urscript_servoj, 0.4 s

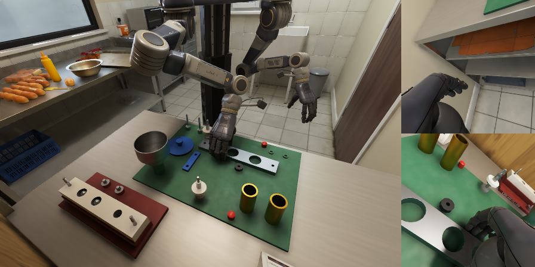R joints 24 84 -121 104 46 -87 136, 445 -147 844, 1 0 -100, 73 -68 1, 65, tips 15 7 125, 21 87 126, 4 87 125, -13 87 122, -28 89 109. L joints 18 -23 10 130 18 -78 -25, 302 270 832, -9 0 -100, -100 0 9, 96, tips 15 12 123, 21 -106 124, 4 -106 125, -13 -107 122, -28 -104 102. Torso joints 590. Base. Camera 898 -341 1321, -76 17 -63, 26 96 -6
servoj([0.4181, 1.4659, -2.1165, 1.8126, 0.8112, -1.5211, 2.3797]) # right
rq_move(82) # right
set_thumb([0.015, 0.007, 0.125]) # right
set_index([0.021, 0.087, 0.126]) # right
set_middle([0.004, 0.087, 0.125]) # right
set_ring([-0.013, 0.087, 0.122]) # right
set_little([-0.028, 0.089, 0.109]) # right
servoj([0.3081, -0.4028, 0.1706, 2.2666, 0.3061, -1.3617, -0.4368]) # left
rq_move(0) # left
set_thumb([0.015, 0.012, 0.123]) # left
set_index([0.021, -0.106, 0.124]) # left
set_middle([0.004, -0.106, 0.125]) # left
set_ring([-0.013, -0.107, 0.122]) # left
set_little([-0.028, -0.104, 0.102]) # left
set_torso([0.590])
set_base([0.000, 0.000, 0.0000])

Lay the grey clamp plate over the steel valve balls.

servoj([0.3731, 1.4706, -2.1012, 1.7606, 0.8407, -1.5136, 2.3647]) # right
set_little([-0.028, 0.090, 0.109]) # right
servoj([0.3081, -0.4018, 0.1710, 2.2677, 0.3062, -1.3639, -0.4365]) # left
set_base([0.000, 0.000, 0.0002])
